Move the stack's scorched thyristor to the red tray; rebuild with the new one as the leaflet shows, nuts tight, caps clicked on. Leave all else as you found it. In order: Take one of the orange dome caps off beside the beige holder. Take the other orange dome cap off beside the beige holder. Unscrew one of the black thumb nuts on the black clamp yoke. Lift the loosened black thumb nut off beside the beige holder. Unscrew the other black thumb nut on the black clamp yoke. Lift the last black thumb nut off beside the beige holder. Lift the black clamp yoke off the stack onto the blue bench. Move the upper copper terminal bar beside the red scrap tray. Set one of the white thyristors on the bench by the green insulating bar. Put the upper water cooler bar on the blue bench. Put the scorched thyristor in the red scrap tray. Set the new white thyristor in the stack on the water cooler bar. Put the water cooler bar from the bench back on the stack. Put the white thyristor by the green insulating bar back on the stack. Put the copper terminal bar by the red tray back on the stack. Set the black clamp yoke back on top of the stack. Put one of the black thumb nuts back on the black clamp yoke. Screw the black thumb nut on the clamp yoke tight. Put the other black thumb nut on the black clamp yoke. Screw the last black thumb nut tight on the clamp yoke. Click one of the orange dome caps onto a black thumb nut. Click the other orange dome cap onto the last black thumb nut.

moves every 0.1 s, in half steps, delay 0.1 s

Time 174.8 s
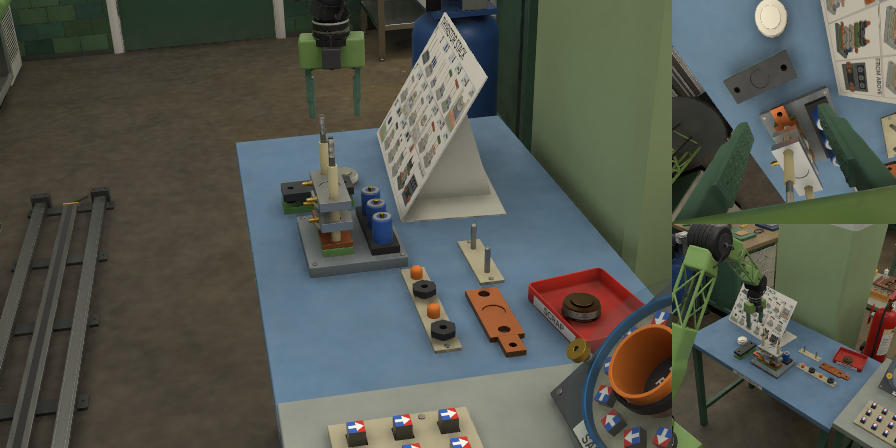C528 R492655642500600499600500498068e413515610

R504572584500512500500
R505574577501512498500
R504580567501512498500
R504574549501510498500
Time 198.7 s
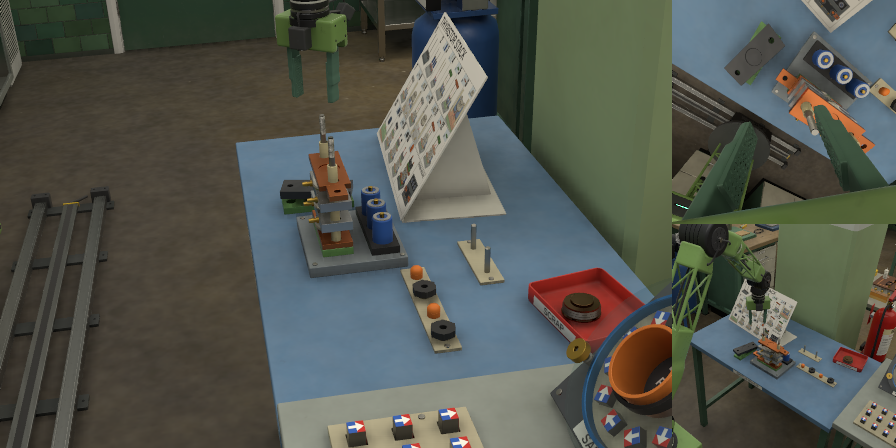C528 R485641627500600500584500446060e400504598

R491540540500538500500
R492542539500538500500
R494544533500538500500
R494548530500538500500
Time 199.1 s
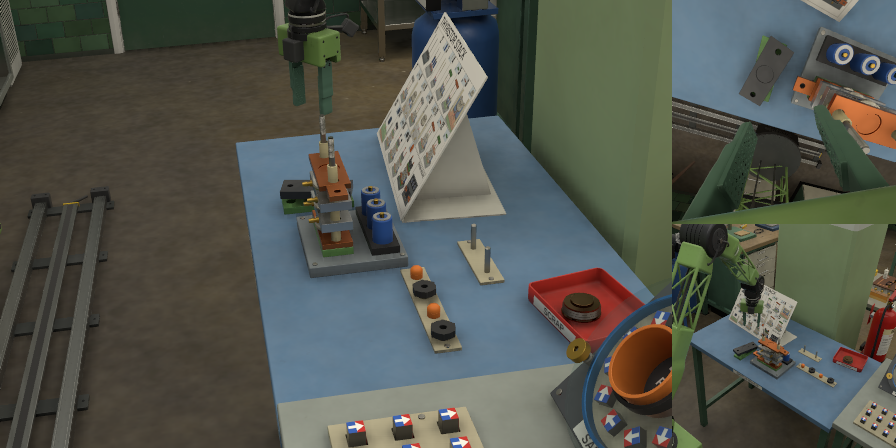C528 R483650636500600500565500424060e404507604

R494550525501538498500
R494550523501536498500
R496552519500536500500
R497554518500538500500
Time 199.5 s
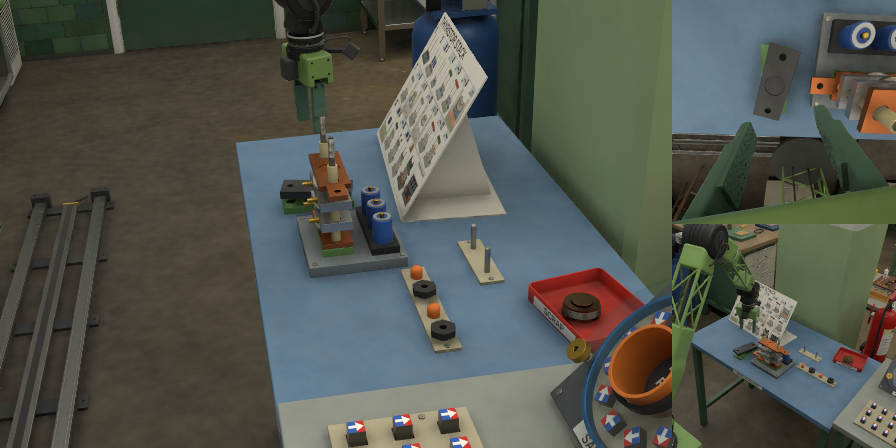C528 R481660641500600500541500409060e409512610

R498556513500538500500
R499556509500538500500
R498554506500538500500
R499552504501536498500
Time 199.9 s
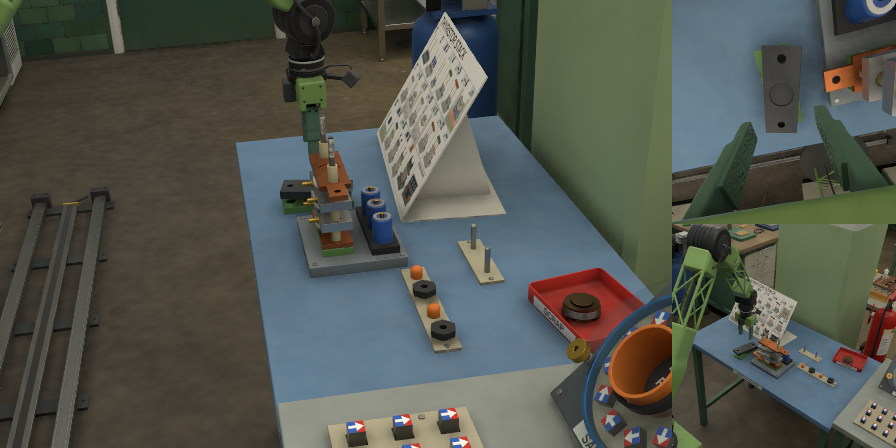C528 R481674645500600499510499400060e417520616

R499542502501528498500
R500528500500518500500
R500512500500510500500
hold
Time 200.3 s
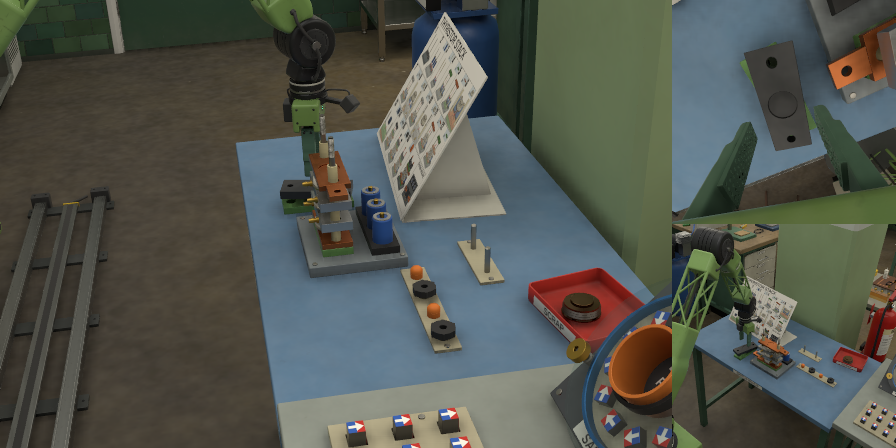C528 R481682645500600500492500400060e421523618

hold
hold
R500516500
R499532502502498501500
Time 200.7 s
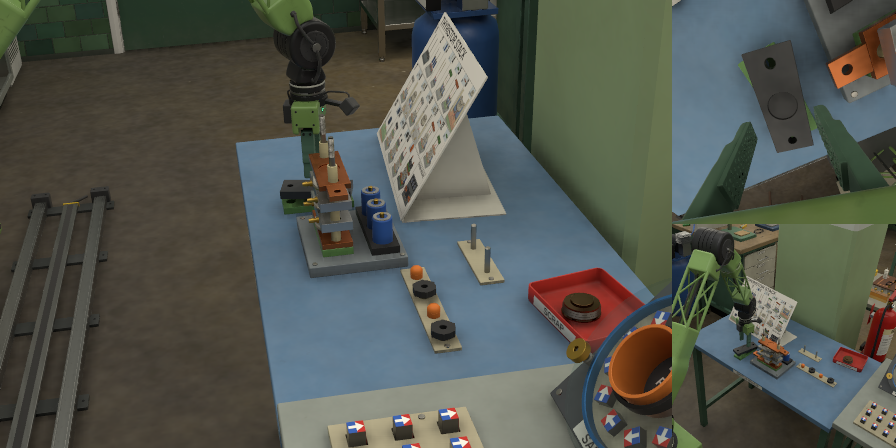C528 R481682645500600500490500400060e421524618

R499546502
R500550500
R500544500
R500530500
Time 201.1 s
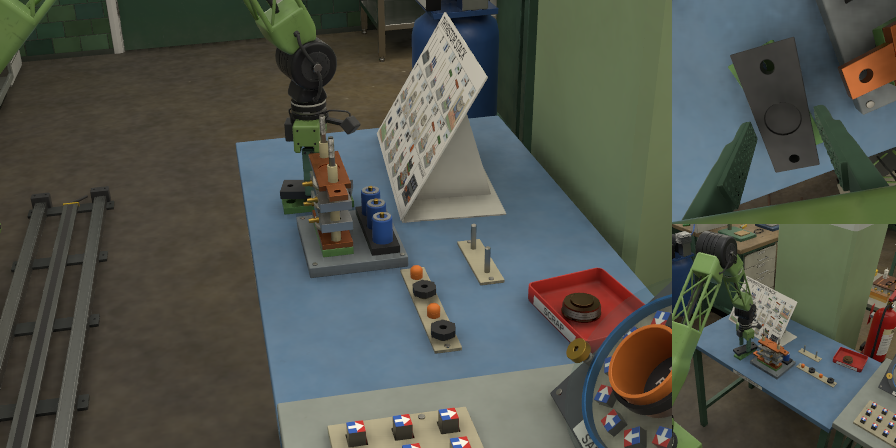C528 R481692645500600500491500400060e426529620

R498512499
hold
R500502500
hold
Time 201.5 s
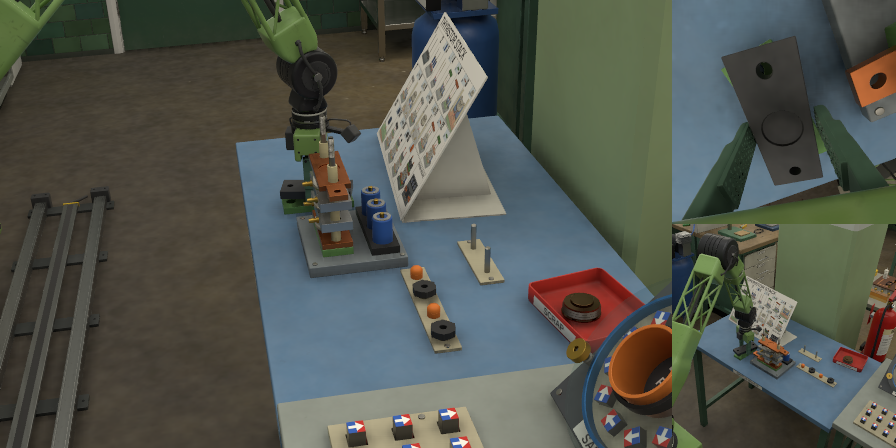C528 R480695645500600500491500400060e428531621

R500500500500500500460
R500500500500500500460
R500500500500500500460
R500500500500500500460
R500500500500500500490
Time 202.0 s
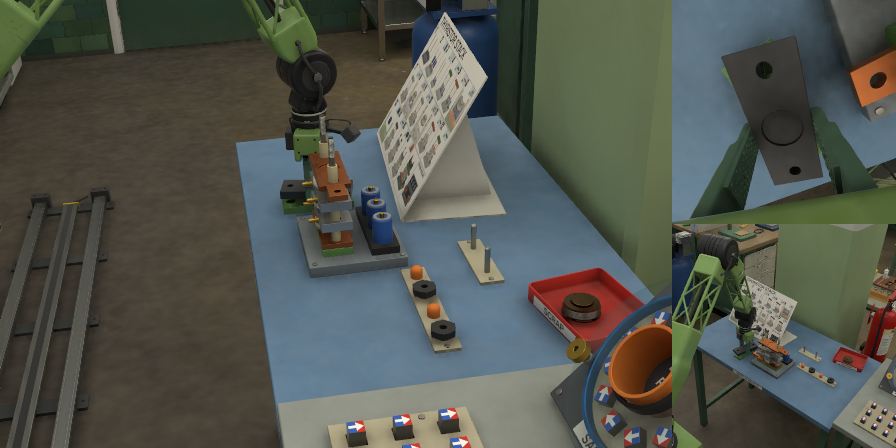C528 R480695645500600500491500400052e428531621

R500500500500500500490
R500500500500498500490
R500500500500492500500
R500500500500486500500
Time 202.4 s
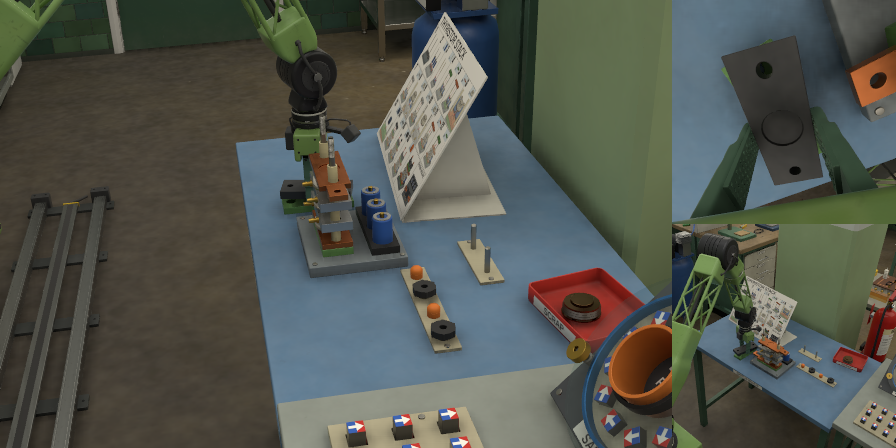C528 R480695645500600500492500400052e428531621

R500500500498478499500
R500500500498472499500
R500500500500476500500
R500500500500484500500
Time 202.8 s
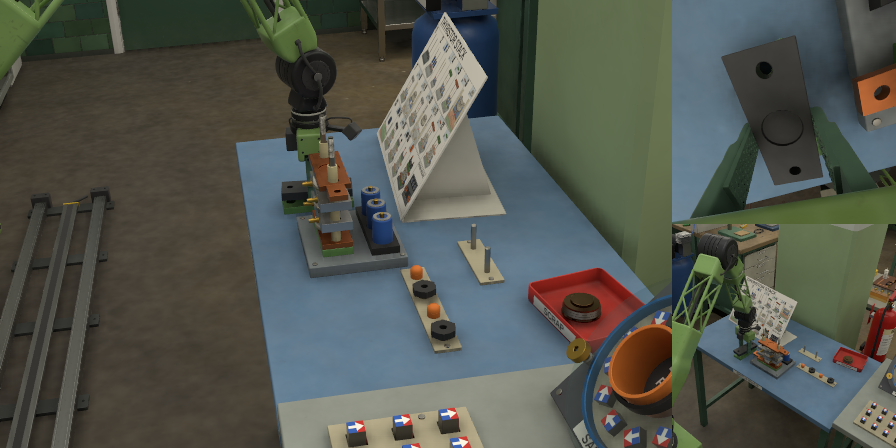C528 R480695645500600500510500400052e428531621

R500500500500492500500
hold
hold
R500500500498500499510
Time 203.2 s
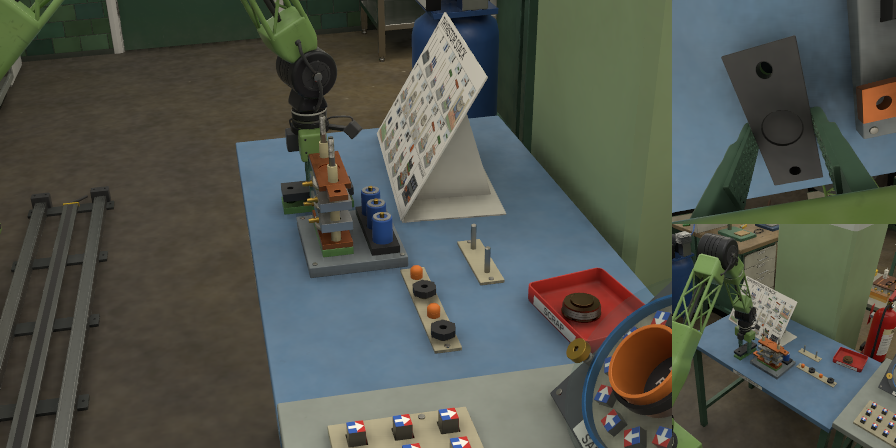C528 R480695645500600500515500401052e428531621

R500500500498500499506
hold
hold
R500502500
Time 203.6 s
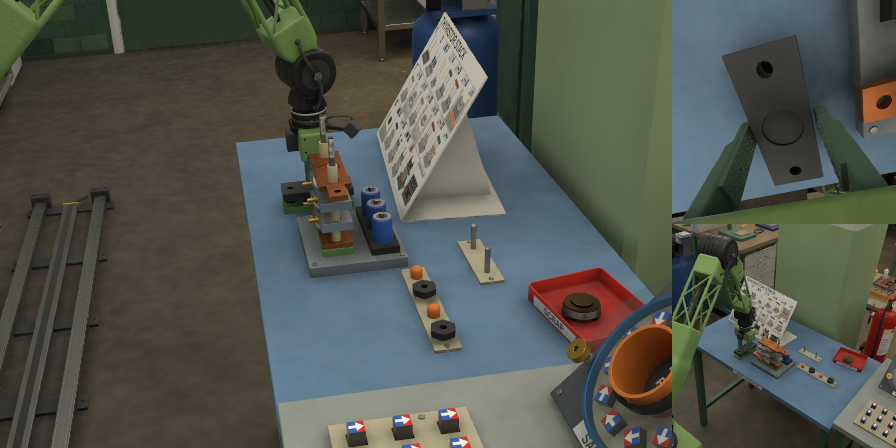C528 R480695645501600500515499401058e428531621

R500514500
R501524498
R501528498
R500522500
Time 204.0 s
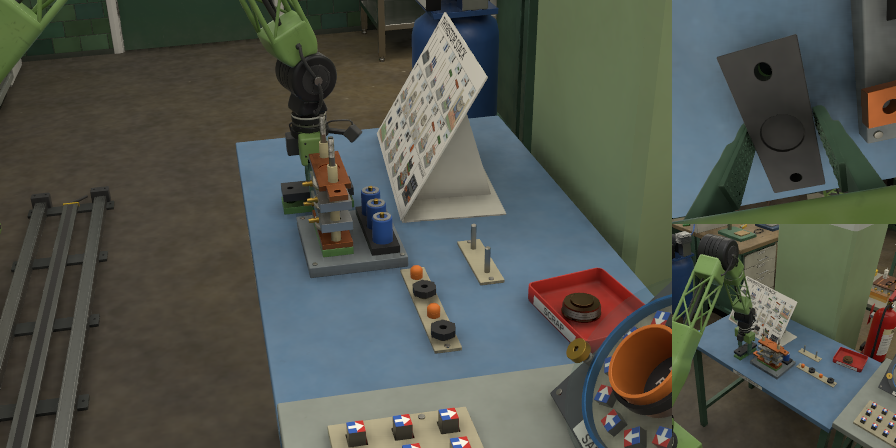C528 R481699645500600499515499401058e431534622

R500512500
R500504500
hold
hold
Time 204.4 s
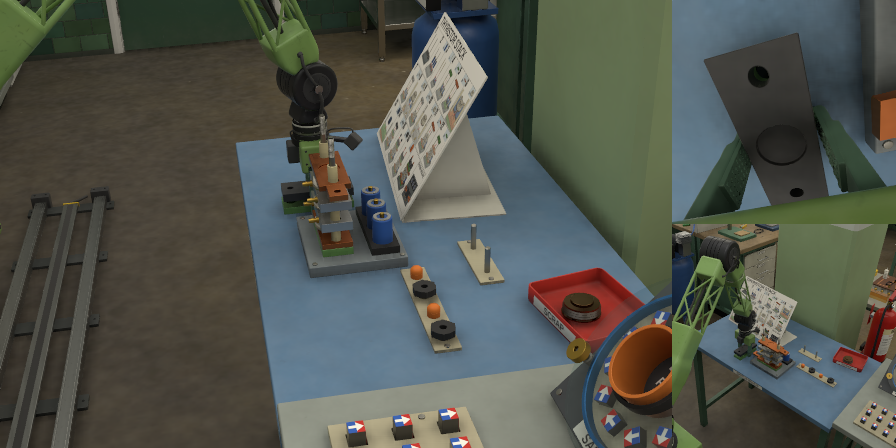C528 R481701645500600500515500401058e431535623

R500500500500500500460
R500500500500500500460
R500500500500500500460
R500500500500500500490
R500500500500500500490
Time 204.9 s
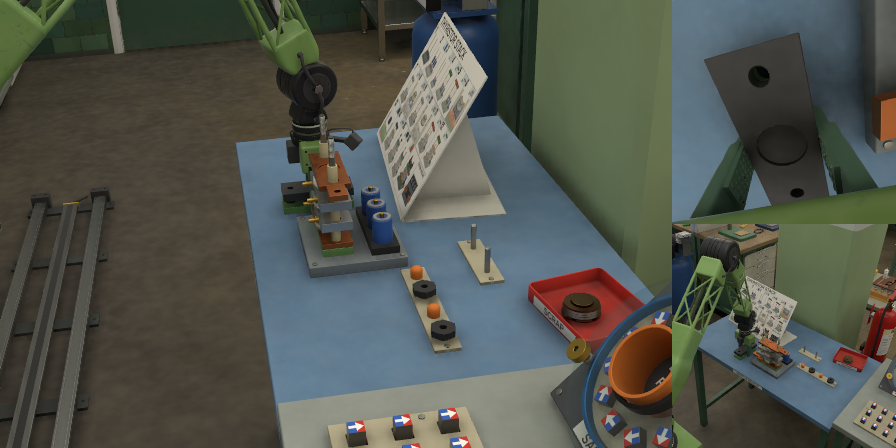C528 R481701645500600500515500401052e431535623

R500500500500500500490
R500490500500498500500
R500470500500494500500
R501444498500486500500
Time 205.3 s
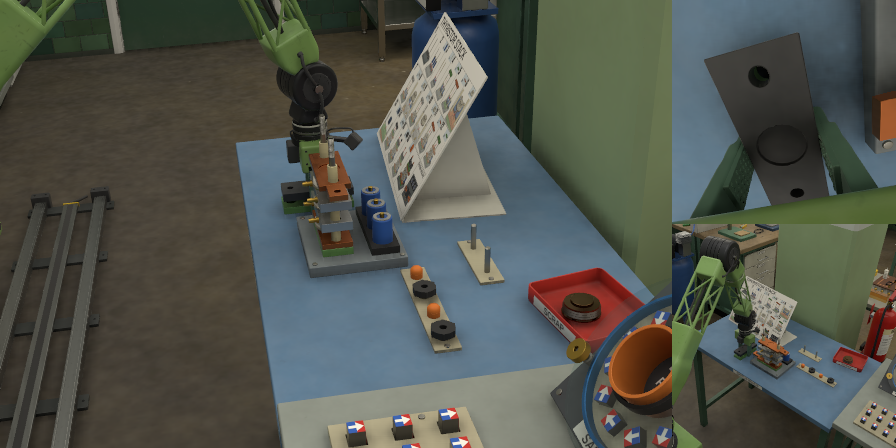C528 R480700645500600499516499401052e431535623

R501424498500474500500
R501410498500468500500
R500408497500466500500
R501410496500464500500
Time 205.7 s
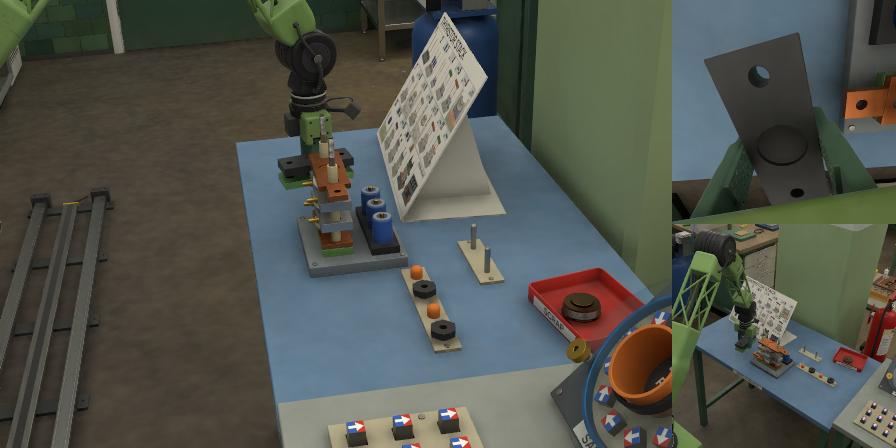C528 R481682645500600500538500408052e421523618

R503416492500464500500
R504416491500464500500
R502414490500464500500
R504416488500466500500
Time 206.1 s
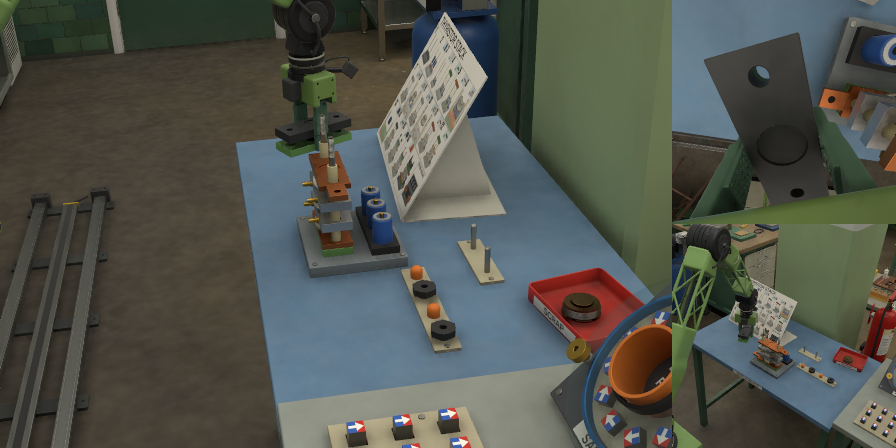C528 R481667643500600500560500420052e414517613

R504416483500466500500
R505418479500464500500
R505418476500464500500
R506420470500464500500
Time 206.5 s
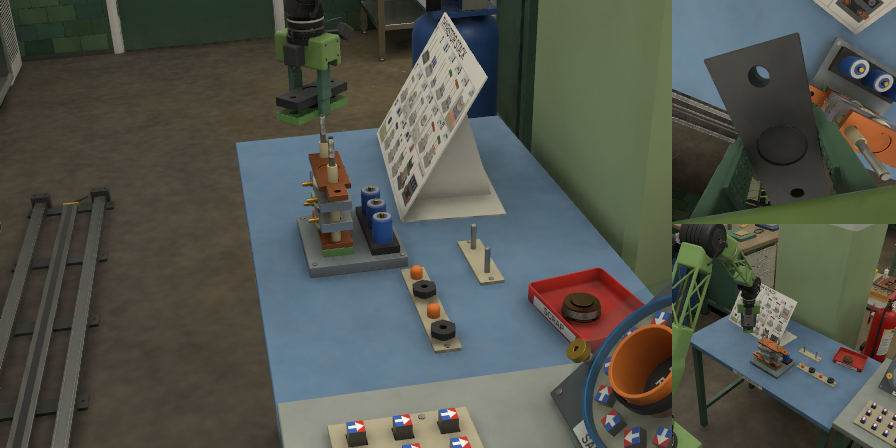C528 R482650639500600499579500439052e405509607

R508424464500464500500
R510430458500466500500
R511436449500466500500
R514448439500464500500
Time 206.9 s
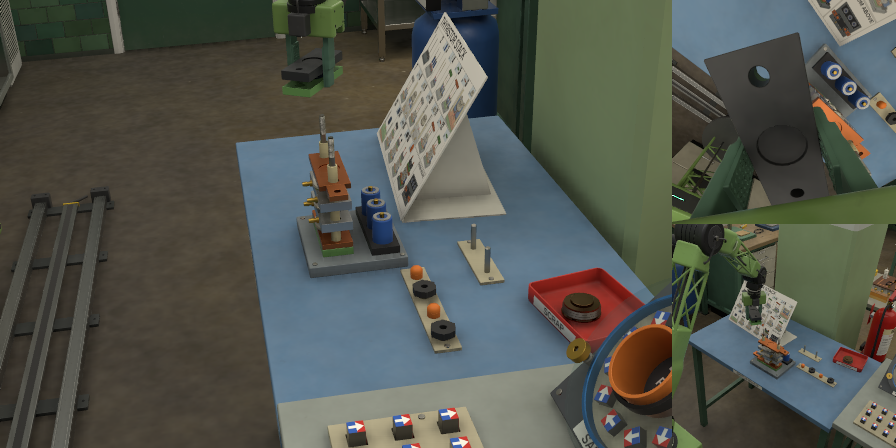C528 R484635631500600499593500462052e398503600

R514460432500464500500
R516480428500466500500
R516496426500466500500
R516514428500466500500
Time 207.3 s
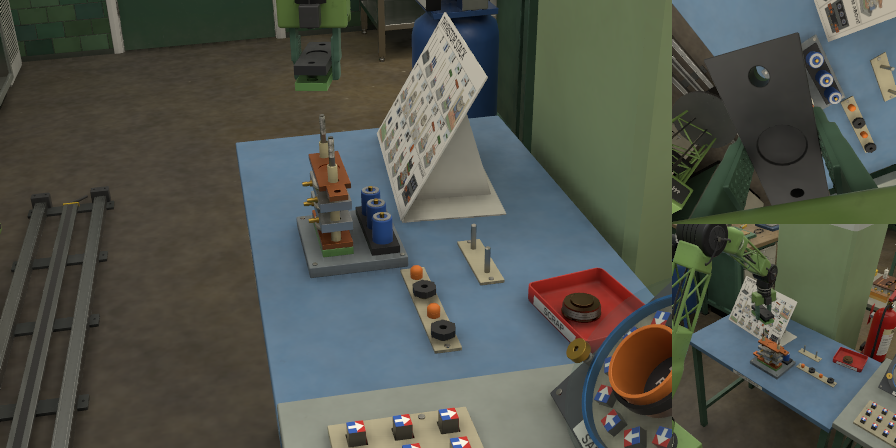C528 R487629616500600499599500489052e395500592

R514528434500466500500
R510534451500470500500
R505530469500478500500
R502518487500488500500
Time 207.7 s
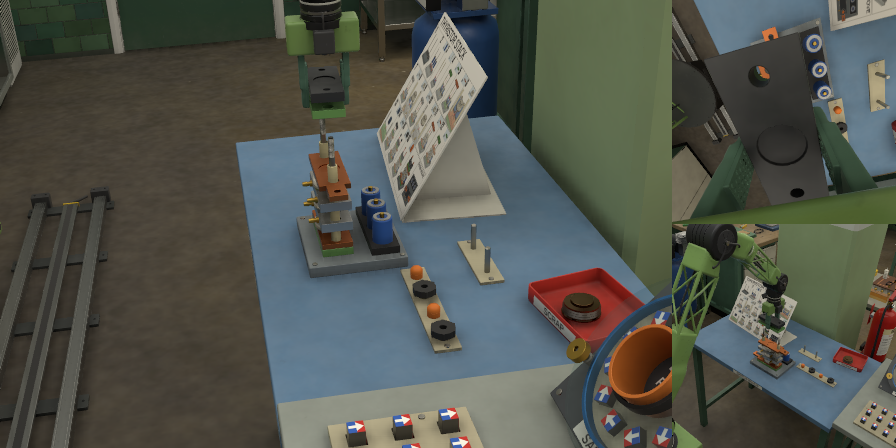C528 R490637603500600499599500513052e400502586

R500504497
hold
R500492500501500498500
hold
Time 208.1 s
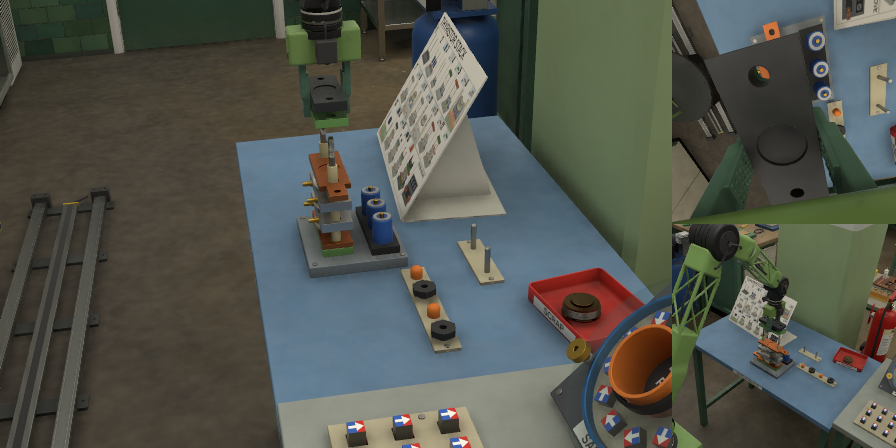C528 R490639602500600499599500516052e402503586

hold
R497510500
R497528500
R497536500
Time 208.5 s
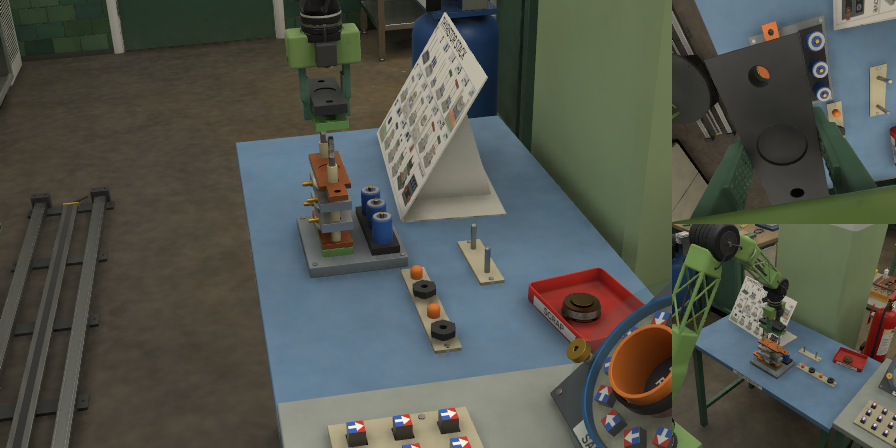C528 R490642602500600500599500516052e404504586

R498532499
R498530499
R500532500
R499532502
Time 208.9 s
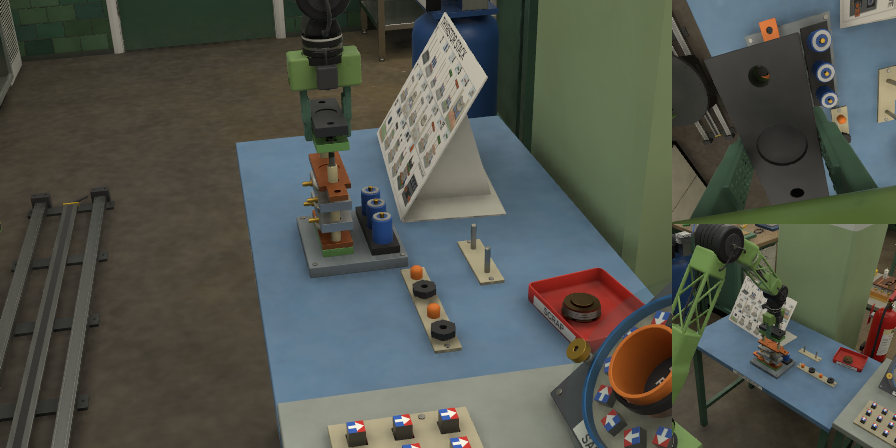C528 R490650602500600500599500516052e407506586

R500532500
R500532500
R500530500
R500526500
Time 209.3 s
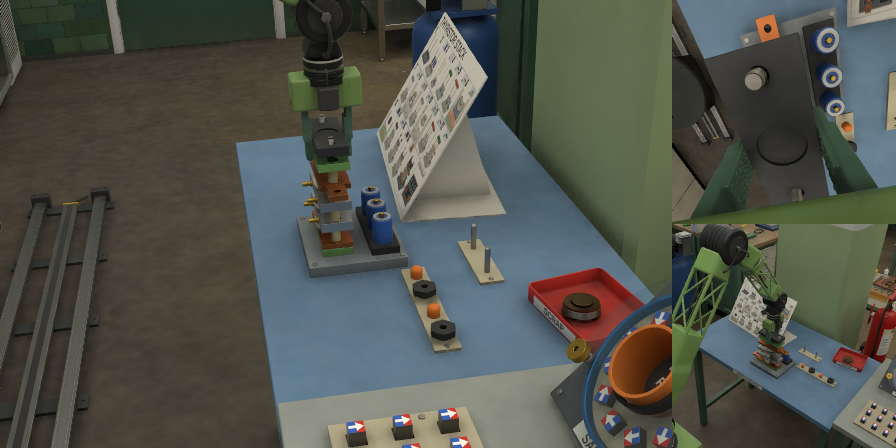C528 R490658602500600500599500516052e412510587

R500520500
R500508500
hold
hold
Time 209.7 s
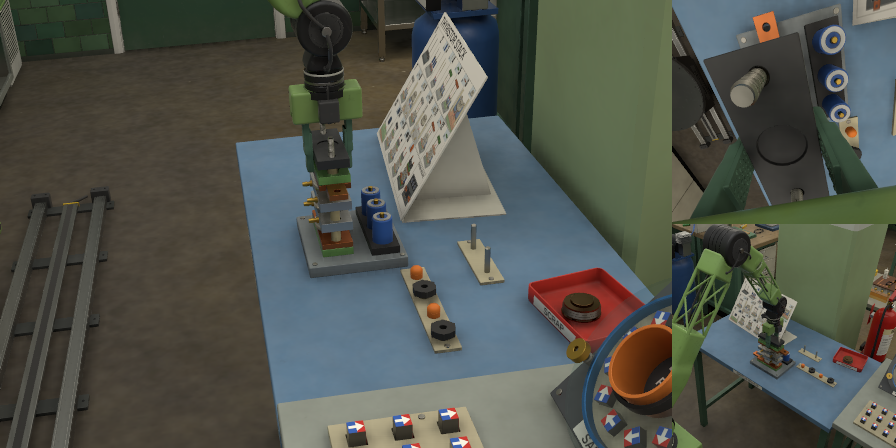C528 R490663602500600500599500516052e416512588

R500502500500500500510
R500502500500500500508
hold
hold
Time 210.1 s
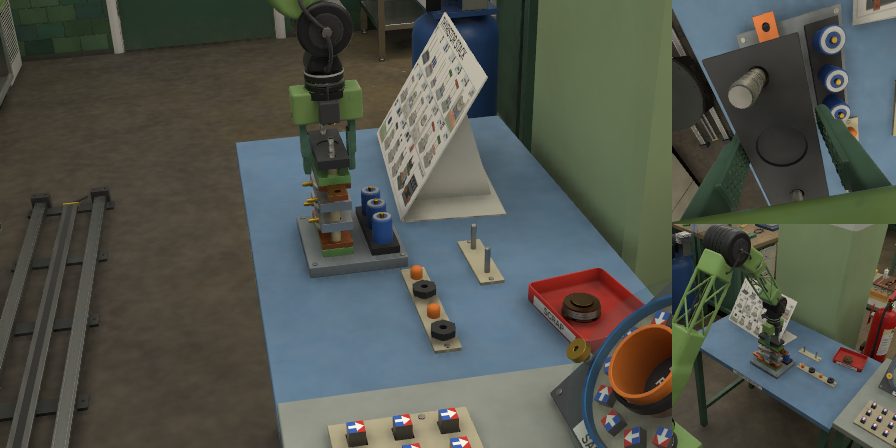C528 R490663602500600500599500516060e416512588

R500496500
R500476500
R498450499
R497424500
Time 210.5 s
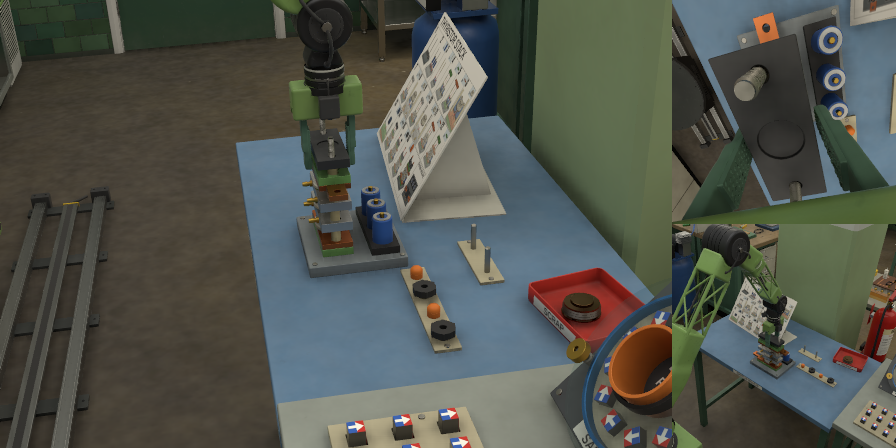C528 R490659602500600500599500516060e414511588

R500410500
R501412498500498500500
R505428493500494500500
R521458478500486500500
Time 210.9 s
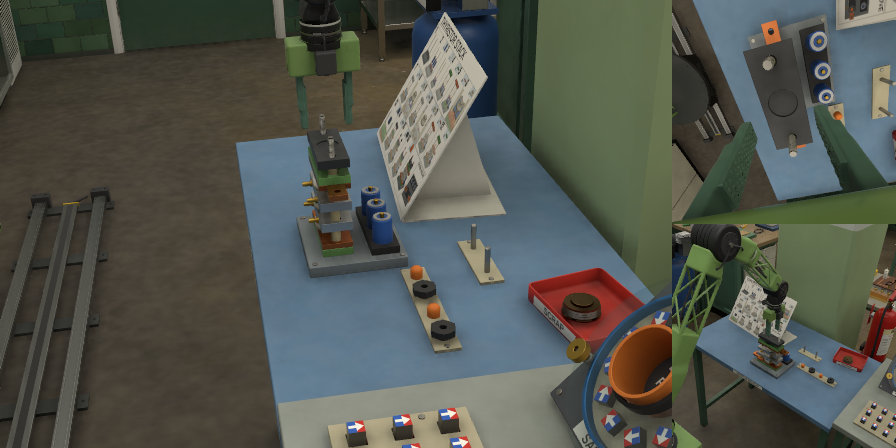C528 R490641602500600500598500517060e404504586

R534484458500476500500
R548506443500470500500
R552520436500466500500
R556532434500464500500
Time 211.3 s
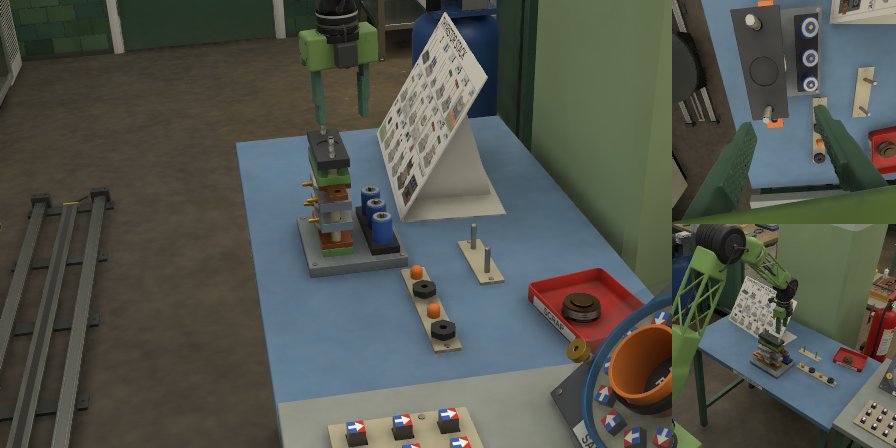C528 R498638592501600500594499535060e405504581

R555540436500462500500
R551544438500462500500
R550548440500464500500
R548554443498464499500
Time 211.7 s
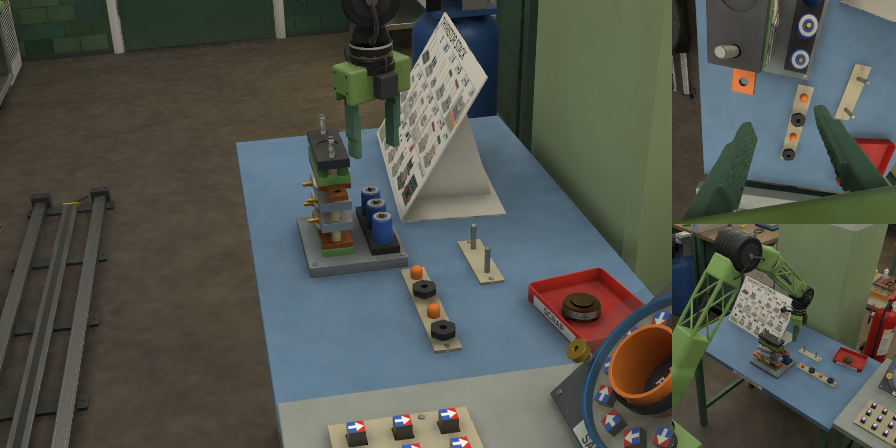C528 R510647578500600501580500560060e417512575

R545558446498464499500
R540564450500464500500
R538570453500464500500
R534574458500464497500
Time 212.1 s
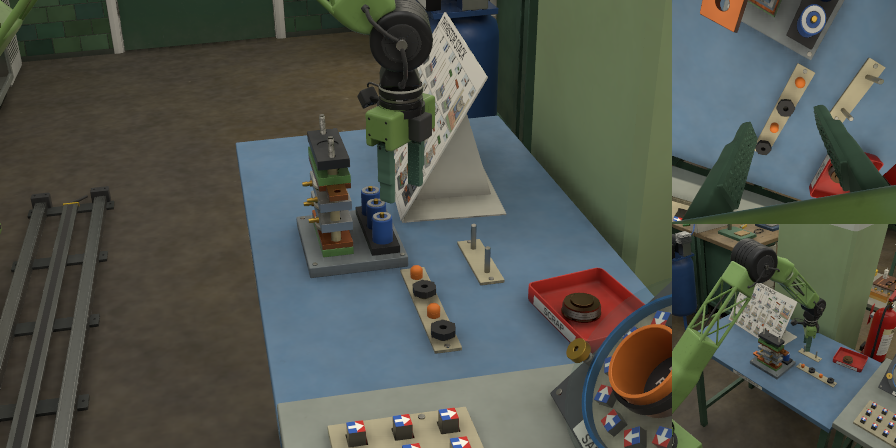C528 R519661567499600500560500580060e429522568

R530578465500464497500
R523580475500464500500
R515580482500466500500
R508564489498474499500
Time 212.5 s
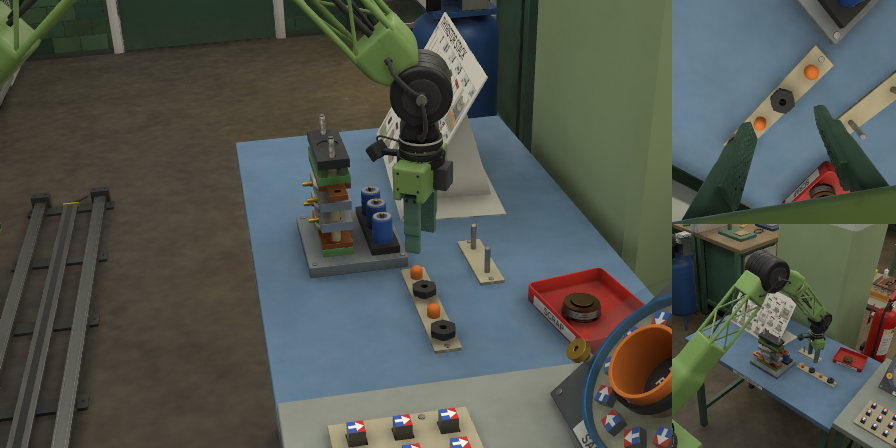C528 R525680560499600500533500594060e443536563

R503544495500482497500
R500522500
R500506497500498500500
R500500500
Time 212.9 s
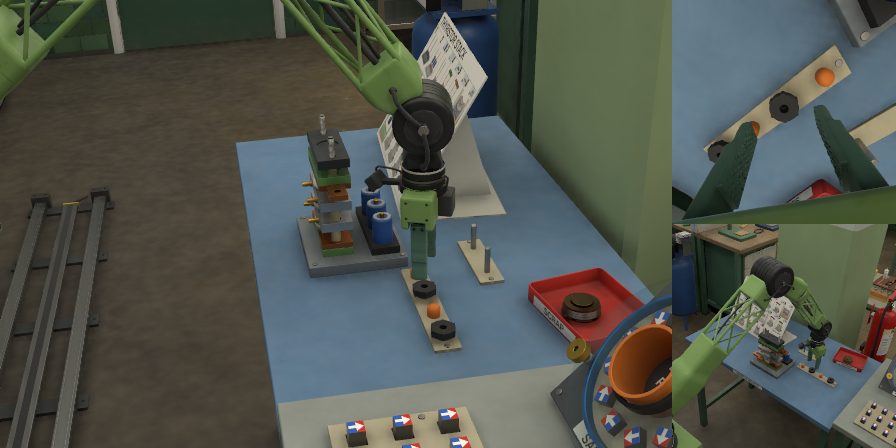C528 R526686559500600500525500597060e446539563

hold
hold
hold
R500514500500500500486
R500532500
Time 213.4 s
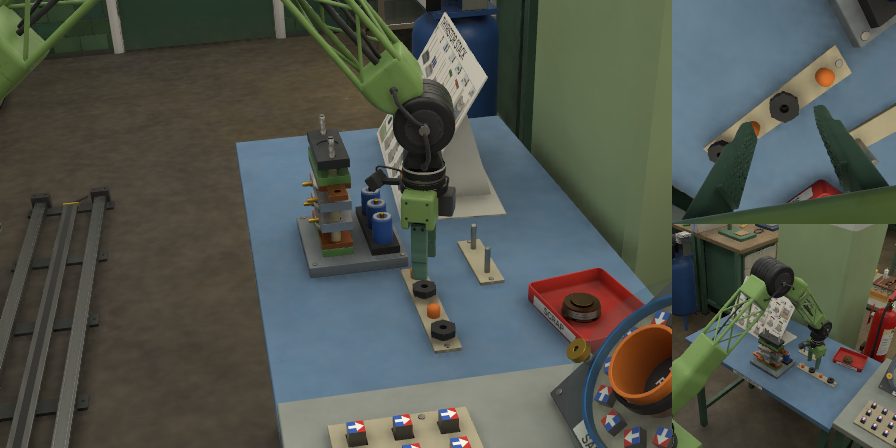C528 R526686559500600500525500597060e446539563

R500546500
R500550500
R500542500
R500532500
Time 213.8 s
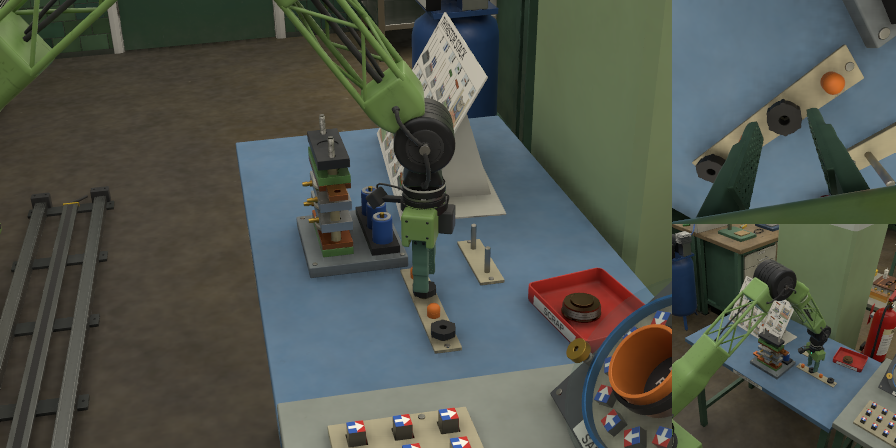C528 R526696559500600500525500597046e451545562

R500514500
hold
hold
R500500500500500500460
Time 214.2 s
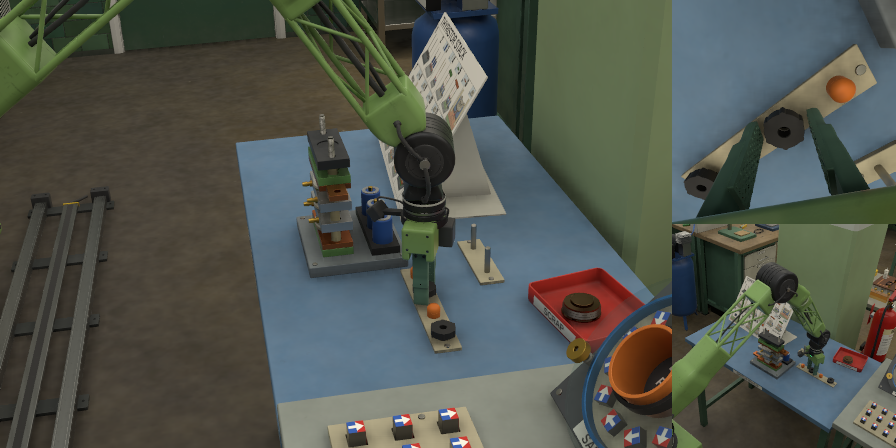C528 R526699559500600500525500597046e452546562

R500500500500500500460
R498500499500500500460
R498500499500500500464
R500500500
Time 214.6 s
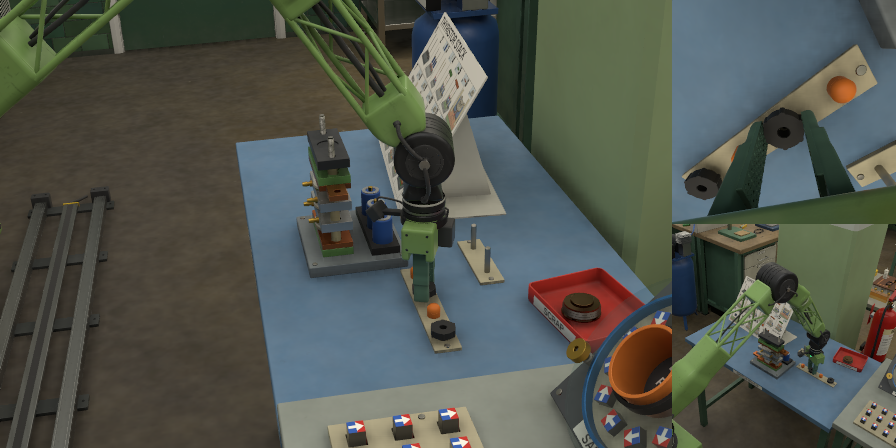C528 R526699559500600500525500597035e452546562

hold
R500496500
R500476500
R499452502
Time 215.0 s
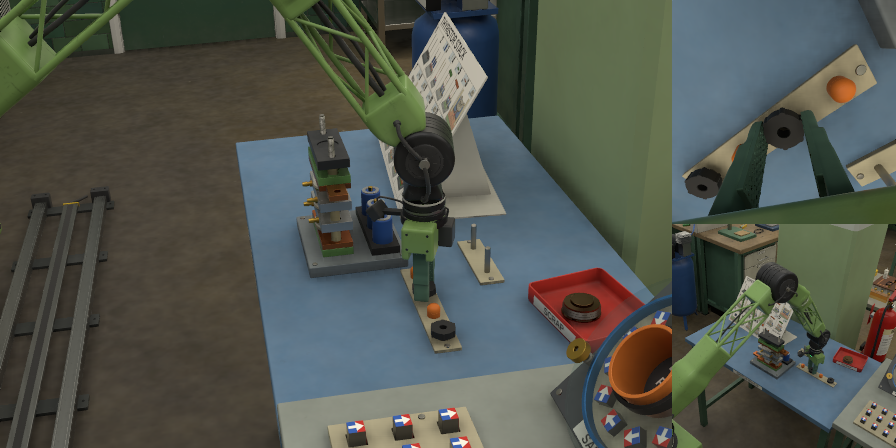C528 R526697559500600500525500597034e451545562

R492426511500496500500
R487412522500492500500
R477406535500490500500
R468410546500490500500
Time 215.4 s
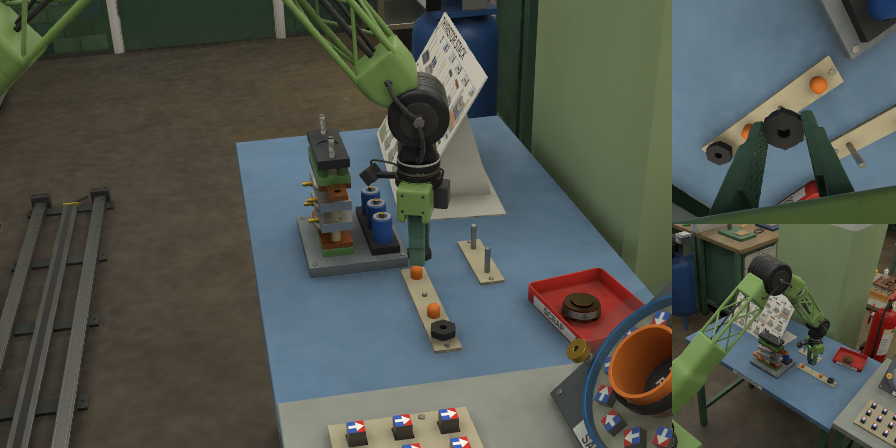C528 R524682562500600500522500598034e445537564

R464418555500490500500
R460420560500490500500
R458426563500490503500
R457428565500490503500
